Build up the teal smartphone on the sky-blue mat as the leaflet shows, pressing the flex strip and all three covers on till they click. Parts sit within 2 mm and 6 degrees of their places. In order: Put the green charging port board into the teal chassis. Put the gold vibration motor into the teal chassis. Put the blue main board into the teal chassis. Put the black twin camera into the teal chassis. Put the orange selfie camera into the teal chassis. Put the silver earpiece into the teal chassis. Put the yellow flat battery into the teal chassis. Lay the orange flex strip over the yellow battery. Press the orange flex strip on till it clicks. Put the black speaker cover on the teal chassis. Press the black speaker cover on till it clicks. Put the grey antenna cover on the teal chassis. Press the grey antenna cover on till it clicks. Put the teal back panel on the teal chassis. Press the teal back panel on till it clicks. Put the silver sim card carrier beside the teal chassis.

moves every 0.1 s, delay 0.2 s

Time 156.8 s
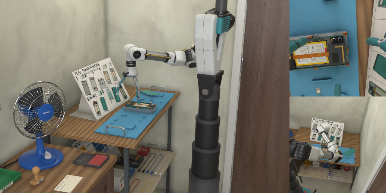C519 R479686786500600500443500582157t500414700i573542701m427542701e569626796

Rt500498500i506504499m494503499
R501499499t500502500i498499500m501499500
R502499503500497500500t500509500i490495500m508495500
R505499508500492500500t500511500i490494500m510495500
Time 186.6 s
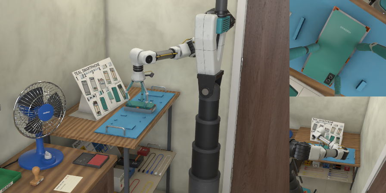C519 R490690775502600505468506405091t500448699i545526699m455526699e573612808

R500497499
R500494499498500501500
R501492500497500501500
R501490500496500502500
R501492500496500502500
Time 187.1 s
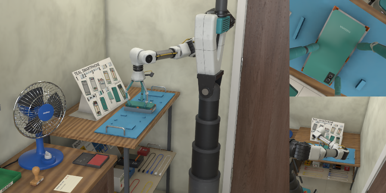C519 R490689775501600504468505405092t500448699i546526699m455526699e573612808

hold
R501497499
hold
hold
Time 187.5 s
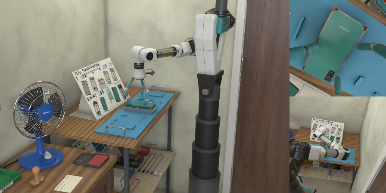C519 R490687775500600500468500405092t500448699i546526699m455526699e575611809

hold
R500499500t500506500i495497500m505497500
R501499500t500511500i490494500m510494500
R502499502t500512500i489494500m511494500
R502499503t500512500i490494500m510494500
R503499504t500512500i490494500m510494500
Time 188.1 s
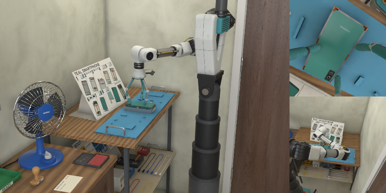C519 R490687775500600500468500405081t500454700i541523699m459523699e575611809

R504499505t500511500i490494500m510494500
R504499506t500504499i495497499m505497499
R504499505t500501500i499500500m501500500
R502502503t500501500i499499500m501499500
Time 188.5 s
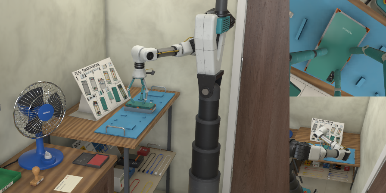C519 R491687777500600500468500405050t500470700i528516699m473516699e577610810

R502504501t500507499i492496499m507496499
R501504500t500501500i499499500m501499500
Rt500503500i497498500m503498500
Rt500497501i503501501m498501501
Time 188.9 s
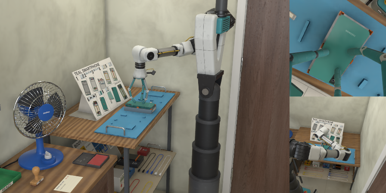C519 R492687779499600500468500405042t500473699i524513699m476514699e578610811

hold
hold
R500500499
R500502499
R501505499
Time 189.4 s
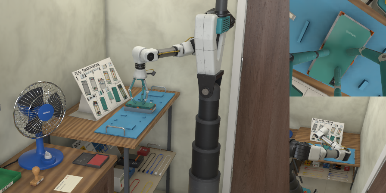C519 R492688779500600500468500405042t500473700i524513700m477513699e578610810

R501506499
R501506499
R500508499i500501500
R500510499500500499500m499501500
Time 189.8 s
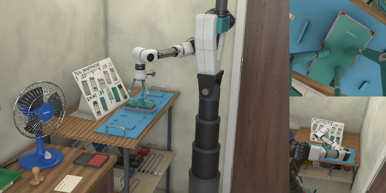C519 R492689779499600500468500405042t500473700i524513699m477513699e578611810

R500512499
R501514499
R501516499t500503500i496499500m504498500
R499500500500500500500t500508498i490495498m510494498
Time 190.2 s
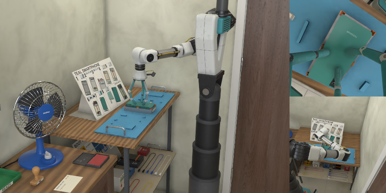C519 R492690779500600501468500405042t500473699i524513698m477513699e577611810

R500500499t500512497i484492496m515491496
hold
Rt500506499i492495498m507496498
hold
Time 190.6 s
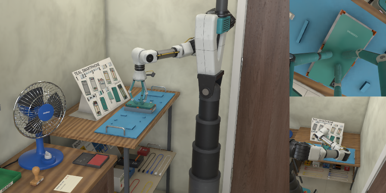C519 R491690779500600501468501405018t500482696i512507695m488507696e577611810

Rt500501500
Rt500491503i512507505m488507505
R501493498t500487503i516510505m484509505
R502486498t500489503i514508504
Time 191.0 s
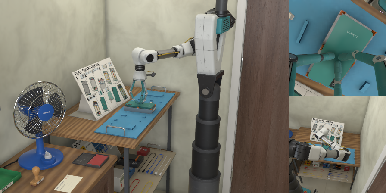C519 R492690779500600500468500405009t500486696i508504695m492505695e578611810

R501487499t500494501i507504501m493504501
Rm498501500
R500496499
hold
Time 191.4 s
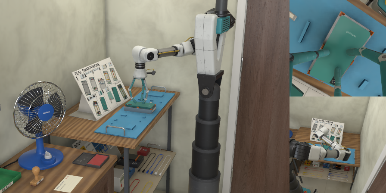C519 R492687779500600501468501405042t500472699i524514699m476514699e578610810

Rt500501500
hold
R502498500499501500500t500495500i504502500m496502500
R504497504499503499500t500489500i509505500m491505500
R510496511499508499500t500488500i510506500m490506500
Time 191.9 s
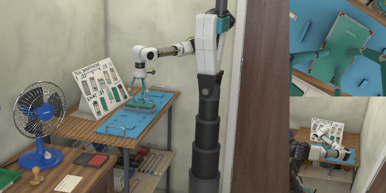C519 R492687779500600500468500405043t500473699i524514699m476514699e578610811

R517497521499515498500
R526498532499522497500
R534498543499528496500
R539499550499532495500
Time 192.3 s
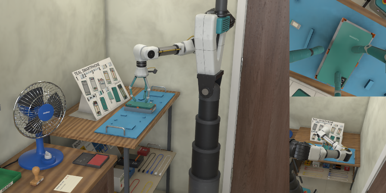C519 R496686784501600499458500409067t500460699i534520699m466520699e581609812

R540499551500533494500
R536502547500530494500
R529508537500525495500
R521513526500518497500
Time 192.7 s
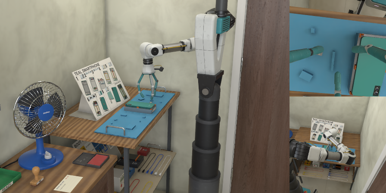C519 R508686800506600497429502430068t500460699i535520699m466520699e592604816

R512515515501511498500
R506513506
hold
hold
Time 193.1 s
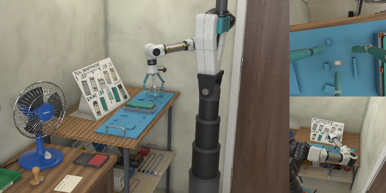C519 R515691809509599495416505445068t500460699i535520699m466520699e598602817

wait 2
R500500499
R500501499
R500503499
R500504499
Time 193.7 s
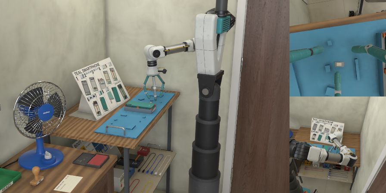C519 R515692809509599495416505446068t500460699i535520699m466520699e598603816

R500505498
R501505498
R501505498
R501505499
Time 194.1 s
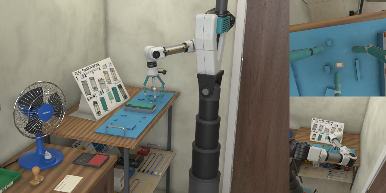C519 R515694809509599495416505446068t500460699i535520699m466520699e598603816

R501505499
R500505499
R500505499
R500505499
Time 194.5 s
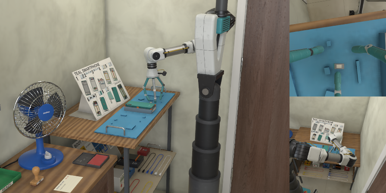C519 R515696809509599495416505446068t500460699i535520699m466520699e598604816

R501504499
hold
hold
R504500496
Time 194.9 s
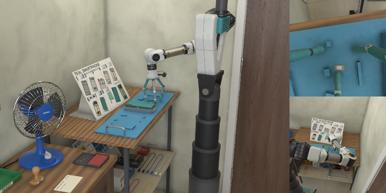C519 R515698809509599495416505446067t500460699i535520699m466520699e598605815

R508500494m499501501
R511500493
R513501492m501500501
R511501493m504498500
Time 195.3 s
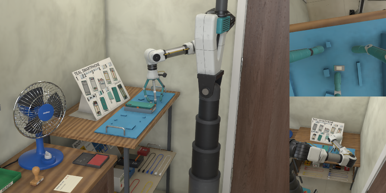C519 R515698809509600496416505446069t500460699i535520699m463521699e599605815

R507500495499500499500
R504496497m506496500
R503491498m507496500
R501486499m505497500
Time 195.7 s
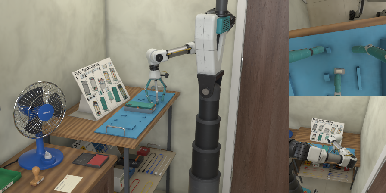C519 R518698808508600496416505446071t500460699i535520699m461523700e601604816

R500483499m500500499
R500487499m498501500
R500492498
hold
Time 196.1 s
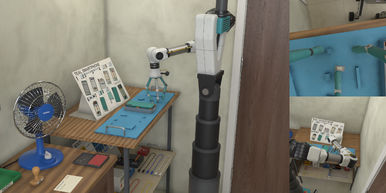C519 R519694808509599495416505446066t500460699i535520699m467519700e602602816

hold
hold
R499498499500497501500t500503500i498498500m503499500
R497497501500493502500t500508500i493496500m508496500
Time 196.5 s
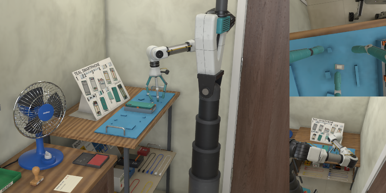C519 R519693807509599495416505446068t500460699i535520699m465520700e602602817

R493497503501486504500t500512500i490494500m511494500
R490498505501480505500t500512500i490494500m511493500
R487498505502475506500t500512500i490494500m511493500
R487498506502473506500t500511500i490494500m509494500
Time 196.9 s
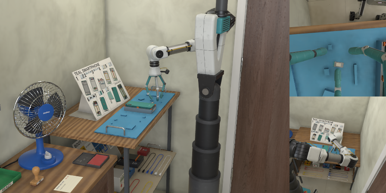C519 R517692808507600496422503438048t500470699i527515700m474515700e602601817

R489498505502477505500t500504499i494497499m506497498
R492499503502483504500t500501500i499500500m502499500
R496501501501490502500t500501500i499499500m502499500
R498503500t500507499i493496498m507496498
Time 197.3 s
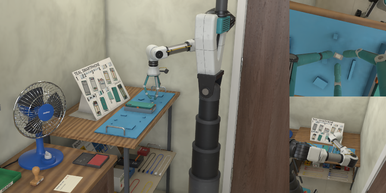C519 R513692811502600499442500419024t500481699i516509699m485509699e601601817

R499502499500498501500t500501500i499499500m501500500
R500501499t500502499i497499499m502499499
Rt500498501i502501502m496502502
Ri501501501
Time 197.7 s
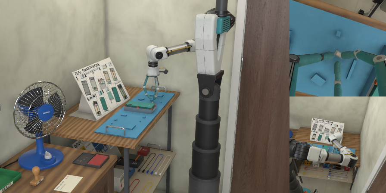C519 R511693811500600499447500415018t500484699i513508698m488507698e601601817

hold
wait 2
R501501498
R500503498
R500505498
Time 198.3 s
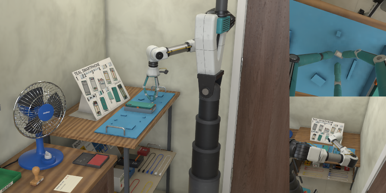C519 R512694811500600500447499415021t500483700i515509700m485508700e601601817

R500505499
R500505499
R500505499501500500500e499499500
R500505499
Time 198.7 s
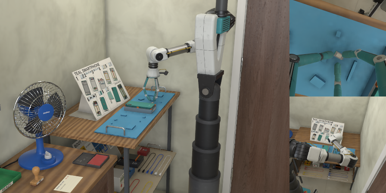C519 R512695811500600499447499415021t500483700i515509700m485508700e601602817

R501505499
R501505498
R501505498
R500505499
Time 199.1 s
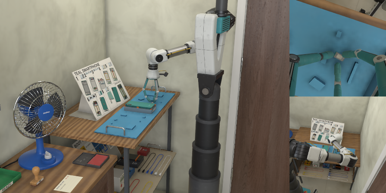C519 R512697811500600500447500415021t500483700i515509700m485508700e600602816

R500504499
R500499499
hold
Rm499501500
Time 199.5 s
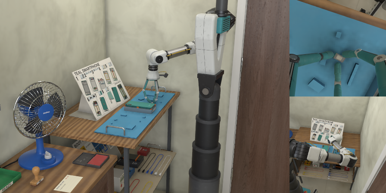C519 R511699811500600500447500415021t500483700i515509699m486508699e600603816

hold
Rm498501500
Rm499500500
hold
R501499499t500505500i496498500m504498500
hold
R501500499t500505500i496497500m504498500
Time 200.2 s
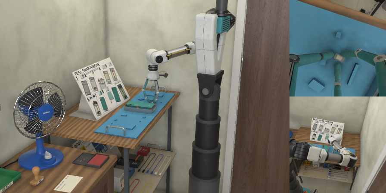C519 R511699811500600500447500415022t500483700i515509699m485509699e600603816

Rt500505500i495497500m504497500
Rt500505500m504497500
Rt500505500i495497500m504498500
Rt500505500i495497500m504498500
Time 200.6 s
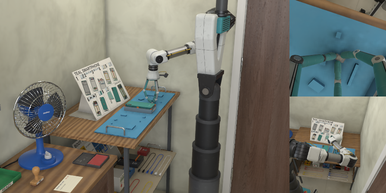C519 R512699811500600500447500415010t500491700i512507700m490505699e600603816

Rt500505500i494497499m504498500
Rt500502499i495497498m504498499
Rt500504497i491495496m507496496
hold
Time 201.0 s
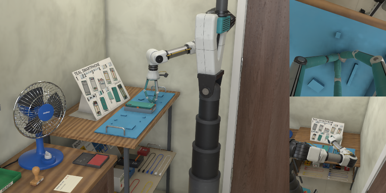C519 R512698811500600500447500415005t500495700i511506701m493504700e600603816

hold
hold
hold
Rt500501500i493497498m505498498
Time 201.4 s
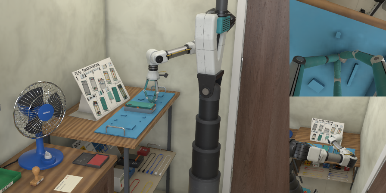C519 R512699811500600500447500415004t500496698i511506700m492504699e600603816

Rt500495500i498499499m500501499
Rt500489501i503502500m495504500
Rt500488501i504503500m493505501
Ri505503500
hold
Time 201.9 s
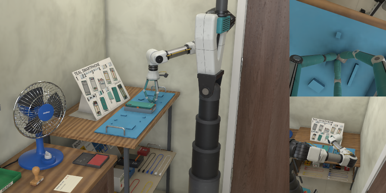C519 R512699811500600500447500415012t500488699i511507699m490506699e600603816

Rt500498501i504502501m496502501
Ri501501501m496503501
R500496498t500498501m496503501
R501491498
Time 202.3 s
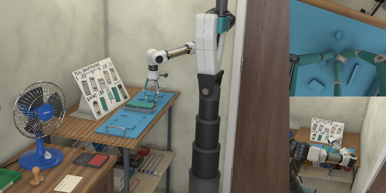C519 R512699811500600500447500415020t500484699i515509699m487508699e600603816

R500486499t500498500
R500482499t500500499i499499500m501499500
R500485499
Rt500501500
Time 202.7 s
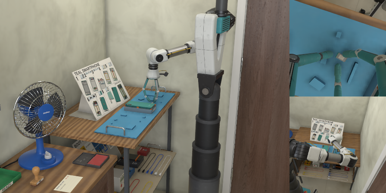C519 R512696811500600500447500415025t500482700i516509700m484510700e601602816

hold
hold
R501498498
hold
hold
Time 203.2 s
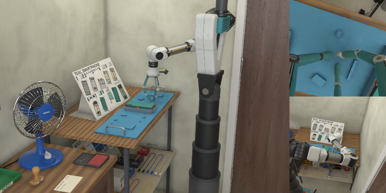C519 R512693811500600500447500415022t500483700i515509700m485509700e601600817

R500501498500498500500
R499503497500496500500
R499505496500495500500
R499505496500494500500
R500505496500494500500
R500505496500494500500
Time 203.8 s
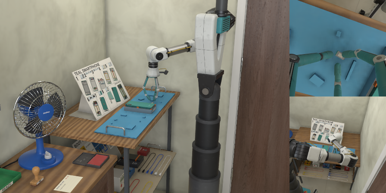C519 R511694811500600500450500413022t500483700i515509700m485509700e601601817

R500505497
R500505498
R501505499
R501505499
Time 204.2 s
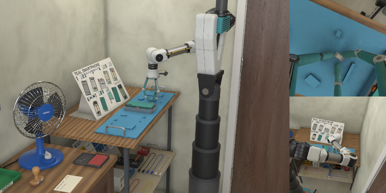C519 R511697810500600500456500410022t500483700i515509700m485509700e600602816

R501505499
R500505498
R500499499
hold
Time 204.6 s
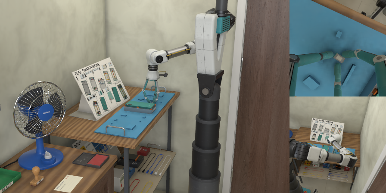C519 R511699810500600500456500410022t500483700i515508700m485509700e600603816

hold
hold
hold
hold
